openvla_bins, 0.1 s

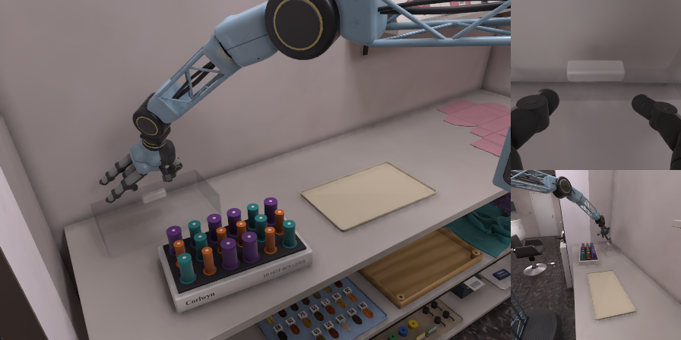R -302 31 1141, -24 58 78, -86 25 -45, 79, tips 0 -52 176, 30 124 157, 0 50 178, -30 124 157. Camera 750, -5 -85 -52

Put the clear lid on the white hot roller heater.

128 128 128 128 128 128 132 128 128 128 128 128 128 128 128 128 128 128 128
